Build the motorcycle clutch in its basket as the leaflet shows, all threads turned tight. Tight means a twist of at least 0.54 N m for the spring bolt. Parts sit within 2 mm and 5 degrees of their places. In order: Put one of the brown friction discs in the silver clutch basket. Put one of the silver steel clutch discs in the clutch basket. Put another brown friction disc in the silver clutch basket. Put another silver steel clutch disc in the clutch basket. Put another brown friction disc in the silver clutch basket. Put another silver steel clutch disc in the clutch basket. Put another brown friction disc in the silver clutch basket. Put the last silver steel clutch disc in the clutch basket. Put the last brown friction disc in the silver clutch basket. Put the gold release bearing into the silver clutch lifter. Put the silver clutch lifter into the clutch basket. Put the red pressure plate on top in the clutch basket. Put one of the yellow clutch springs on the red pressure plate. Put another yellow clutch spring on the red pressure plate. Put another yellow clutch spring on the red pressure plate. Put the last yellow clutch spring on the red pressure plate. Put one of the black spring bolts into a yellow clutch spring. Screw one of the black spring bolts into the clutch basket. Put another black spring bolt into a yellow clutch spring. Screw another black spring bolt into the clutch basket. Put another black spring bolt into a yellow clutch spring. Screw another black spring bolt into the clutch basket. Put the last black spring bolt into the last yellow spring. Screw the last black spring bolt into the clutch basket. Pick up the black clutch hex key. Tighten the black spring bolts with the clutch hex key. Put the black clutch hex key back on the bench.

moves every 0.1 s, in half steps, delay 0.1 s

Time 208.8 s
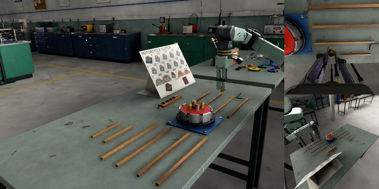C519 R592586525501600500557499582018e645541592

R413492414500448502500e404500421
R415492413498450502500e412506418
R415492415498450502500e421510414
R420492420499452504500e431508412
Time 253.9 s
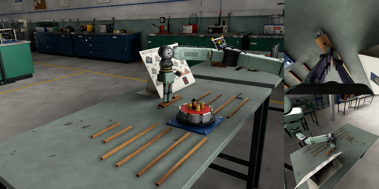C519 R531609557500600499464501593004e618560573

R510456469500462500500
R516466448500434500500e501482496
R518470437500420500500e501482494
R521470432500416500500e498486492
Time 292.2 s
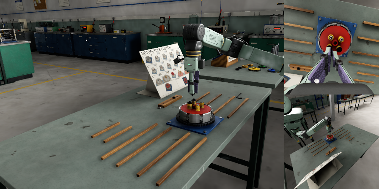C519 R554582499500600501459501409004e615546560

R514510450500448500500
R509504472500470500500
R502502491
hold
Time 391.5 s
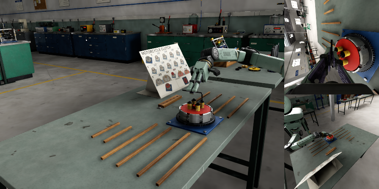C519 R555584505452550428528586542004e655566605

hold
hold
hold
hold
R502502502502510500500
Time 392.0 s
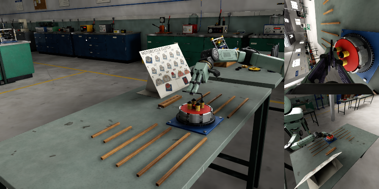C519 R555584505452550428528587542004e655567605

R505500505502518500500
R507500507502520500500
R507500507502520500500
R507500505502518500500
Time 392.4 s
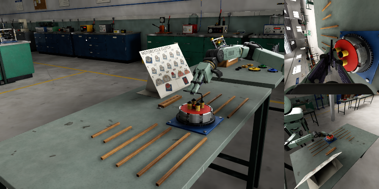C519 R556584506443550435533586538004e658559605

R507502505502514498500e516436487
R507502505502514498500e514446487
R507502505502514498500
R507502505502514498500e510464490
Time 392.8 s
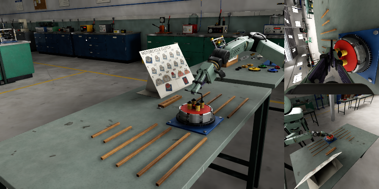C519 R557584507435551443538586534004e664543602

R509502504502514498500
R509502504502516498500e507484494
R509502504502514498500e504502501
R511502504500514498500e501514506
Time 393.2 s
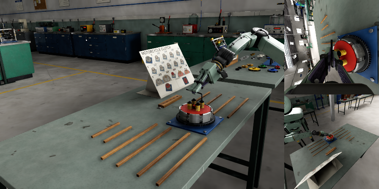C519 R558584508430551450541586530004e665539601

R511502504500514498500e498522509
R511502504500516500500e496528511
R511500506500514500500e495528507
hold
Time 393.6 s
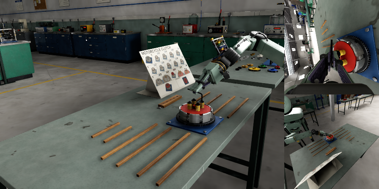C519 R559584508425550457543587526004e664544603

R507500505500504498500
hold
hold
hold
R502500502500494498500
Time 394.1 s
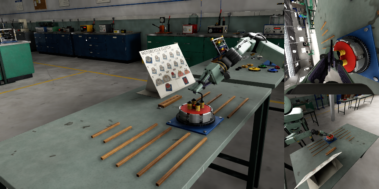C519 R560584508424550458544587525004e663546604

R498502500502484498500e502504502
R496502499502480500500e499520506
R493500497500480500500
R493494497500486500500
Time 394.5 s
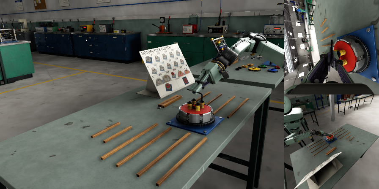C519 R559584508428551452542586528004e663548604

R494486499500490500500
R486482503502488500500
R477486509502482500500
R469490510500474500500
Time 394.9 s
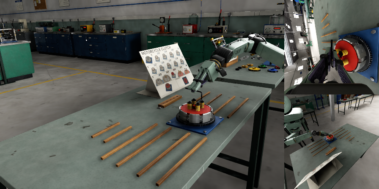C519 R557582508434551445539586533004e663549604

R464494511500468500500
R464498511498468500500
R469498510498472502500
R481498506498484502500
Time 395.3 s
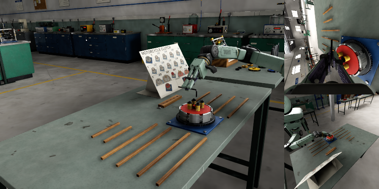C519 R549580511449551430530586541004e651570603

hold
hold
R500500502
hold
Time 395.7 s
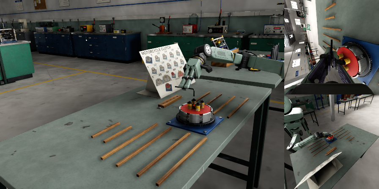C519 R547580511452550428528586542004e650571603

hold
hold
R500512500504500499500e500494500
R500522500e498492498
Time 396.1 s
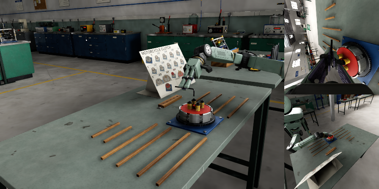C519 R547580511452550428528586542004e651571603

R500520500504498499500
R500514500
hold
hold
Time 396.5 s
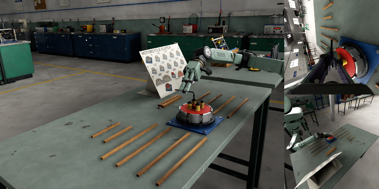C519 R547584511453552429528585544004e650571603

hold
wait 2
R503502504500510500500
R507502507502520500500
R507502507502522500500
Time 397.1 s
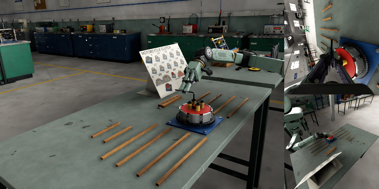C519 R548584511449552431531585542004e651570603

R507502507502518500500
R507502507502516498500
R507502505504516497500
R507502505504514497500e516448497
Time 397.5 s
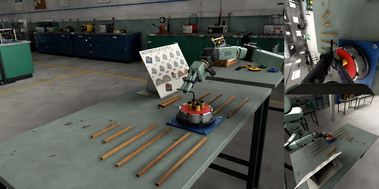C519 R549584513439553441537585537004e657558605

R507502505502514498500
R507502505502516498500
R509502504502514500500
R509502506502514500500
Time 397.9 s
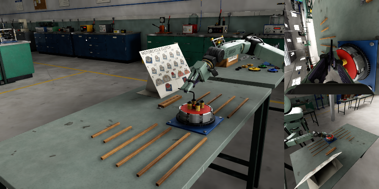C519 R550584513433553447541585534004e660549604

R509502506502516498500e509474496
R509502506502516498500e506492501
R509502506500516498500e507500503
R511502506500514500500e507500503
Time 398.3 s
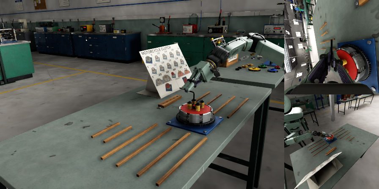C519 R551584514429553454544585530004e661546603

R511502506500514500500e506496501
R509502506500510498500e506494501
hold
hold
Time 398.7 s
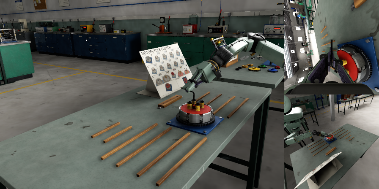C519 R552584514425552459545586526004e662546604

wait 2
R500502502502492498500
R496502501502484498500
R494502499500480498500
R493500497500480500500
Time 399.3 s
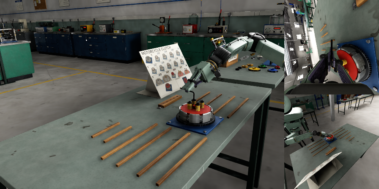C519 R551584514428553455544585529004e662546603

R496490499502486502500e496508501
R497482496502492502500e496500499
R496480482502488500500e483512497
R494488462500478498500e464534495
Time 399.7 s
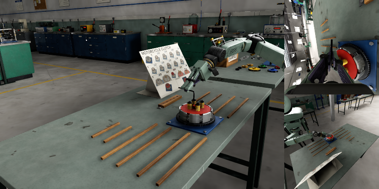C519 R550582513433553447541585534004e661548604

R494494450500472500500
R496496448500470500500
R496496450498472500500
R497498456496476501500
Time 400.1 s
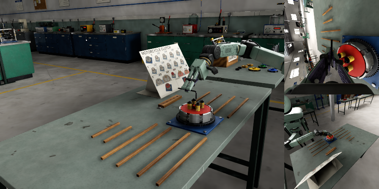C519 R549580504445554436534584541004e651557602

R499500476498486502500
R499500494
R500498500
hold
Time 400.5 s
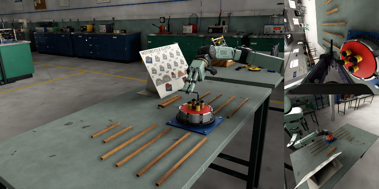C519 R549580498452552429528585544004e646563600

hold
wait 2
R500510498504500497500
R500520498505502497500
R500520498
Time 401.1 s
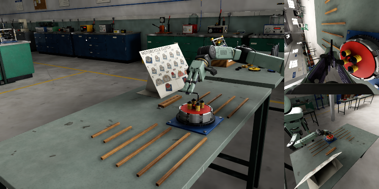C519 R549582498453554430529584545004e645563599

R500512500e502492500
R500506500e500492498
R500502500e500498500
hold
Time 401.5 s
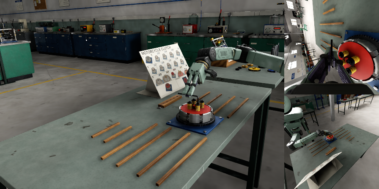C519 R549584498452555431530584546004e645562599

hold
hold
R503500504502510500500
R507500505502518500500
R507500507502520500500
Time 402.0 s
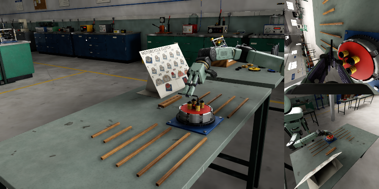C519 R549584498451555433531584545004e646560599

R507500507500520498500
R507502505502516498500
R507500505502514498500e511468496
R507502505502514498500e507482496
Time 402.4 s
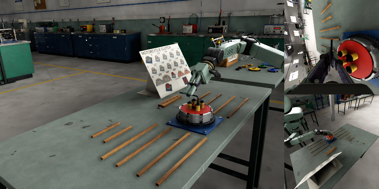C519 R550584499440555442538583540004e651547599

R507500503502514498500e506486499
R509502502502516498500e504490499
R509502502502516498500e502494500
R509502502502514498500e500502502
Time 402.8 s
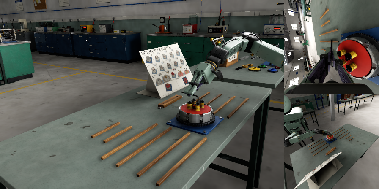C519 R552584500435555448542583536004e652545599

R509500502500514498500e498506502
R509500504500516498500
R511500504500516498500
R511500504500516500500
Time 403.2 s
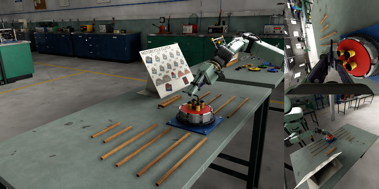C519 R553584500430555455545583532004e652546599

R511500504498514500500
hold
R507500503500504498500
hold
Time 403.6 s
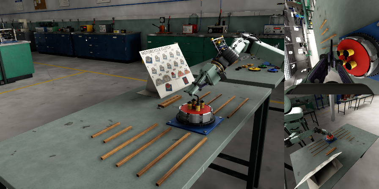C519 R554584501426554461547584527004e651547599

hold
hold
R500500500500492498500
R496500499501484496500e508488500
R493500497500478498500
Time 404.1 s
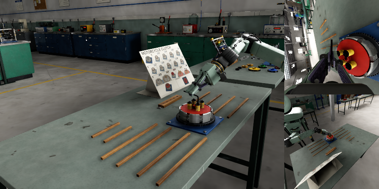C519 R553584501428555458547584529004e652546599

R493498495500478500500
R495488497500486502500e502496500
R498476498e503484495
R500466498e505482497
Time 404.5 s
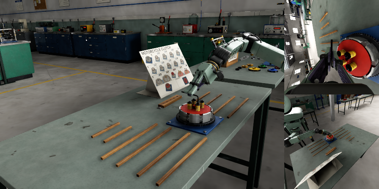C519 R552583500433555450543584534004e652546599

R500464500e504488497
R500476500e502492498
R500492500e502496500
Re500498498
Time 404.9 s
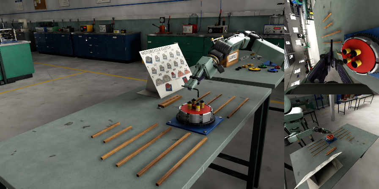C519 R552577500433555450543584535004e653543598

hold
hold
R501502506500502498500
R507504523503508493500
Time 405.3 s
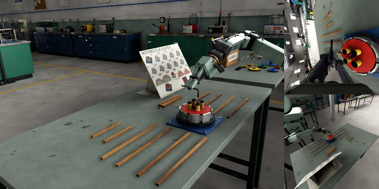C519 R552577500433555450543583534004e653542598

R516508548508514488500e524490507
R528514570512522481500e535488511
R542518585515530472500e541482510
R558518596518534466500e547478509
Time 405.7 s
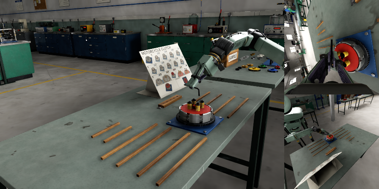C519 R557579512434565462556576533004e658541600

R578516601516536460500e551478508
R594514601516540456500e553480508
R611512602514540450500e555484507
R623506595510538447500e555490507
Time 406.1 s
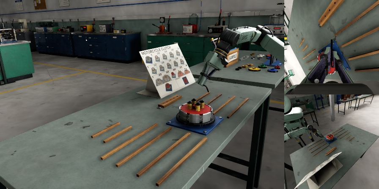C519 R578583537453588490586548518004e673536603

R634498587508536447500e557496509
R636492574504532450500e557504511
R627486562501526457500e557510511
R613484553499520464500e555514509
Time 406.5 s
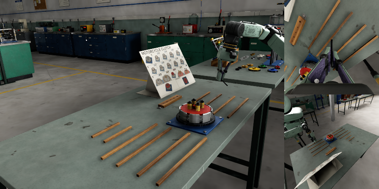C519 R603581552481598500598519499004e684537605

R589484537498514472500e542512506
R564486524498510478500e527508503
R535492511e515504501
R511498504501502496500
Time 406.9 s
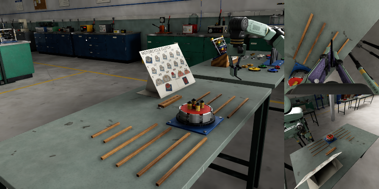C519 R620578559499600499599501489004e694540607

hold
R500500500
hold
R505506505500504500500
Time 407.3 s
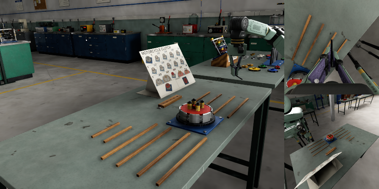C519 R621578559500600500599500489004e695539607

R513520516500514500500
R522538528498526500500
R533556542498538500500
R541566549500544500500
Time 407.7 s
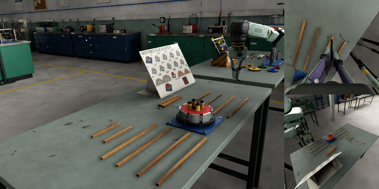C519 R624584564500600499597500475004e700542607

R543568550500548500500
R538560545500542500500
R528544535500530500500
R519530523500520498500
